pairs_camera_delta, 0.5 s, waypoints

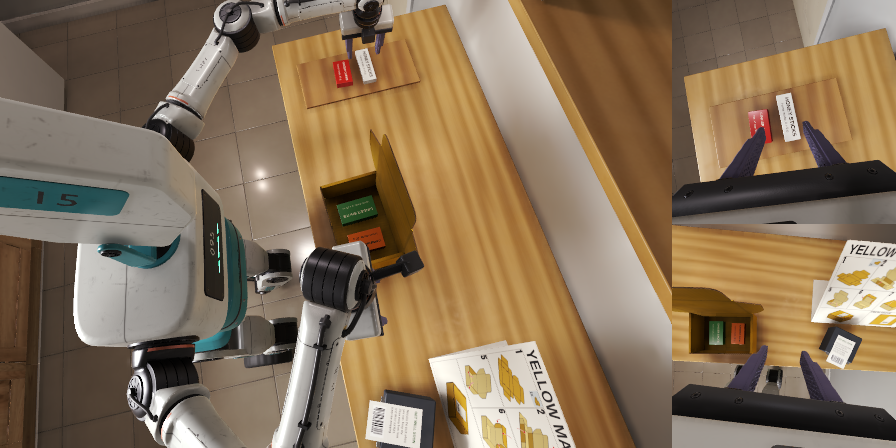R 69 133 665, 28 28 92, 14 93 -33, 60. L 79 -496 1092, 3 5 100, 99 -16 -2, 69. Base. Camera 1852, -8 -32 -94

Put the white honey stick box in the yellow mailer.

R: position x=+0 y=+0 z=+0 rotation rx=+0.0 ry=-0.1 rz=+0.0 | L: position x=+11 y=-19 z=+33 rotation rx=-0.1 ry=-0.9 rz=-3.5 | base forward=+0 left=+0 turn_left=+0.0
